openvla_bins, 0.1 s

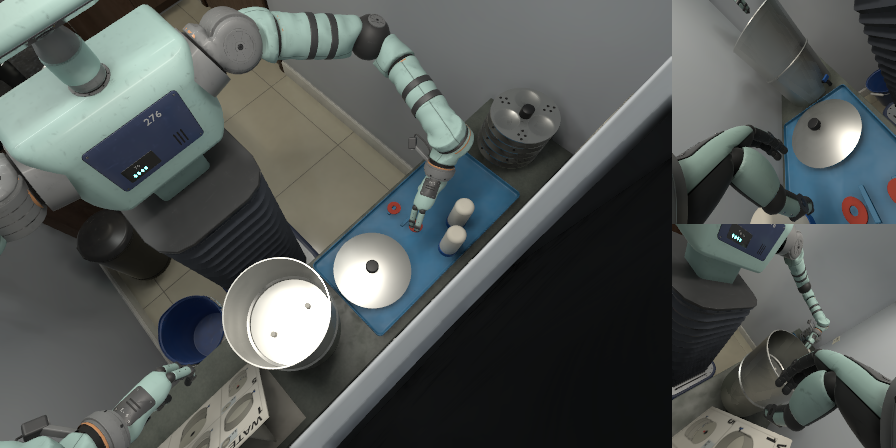R -250 254 577, 8 36 93, 60 -76 25, 24, tips 13 21 104, 18 58 105, 3 58 106. L 200 -27 896, 8 42 90, 40 -84 36, 59, tips 13 -4 104, 18 -75 105, 4 -76 105. Base. Camera 989, -7 -36 -93

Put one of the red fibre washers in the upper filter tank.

128 128 128 128 128 128 76 128 128 128 128 128 128 128 128 128 133 129 127 129 118 105 190 128 128 128 128 128 128 128 128 128 128 128 128
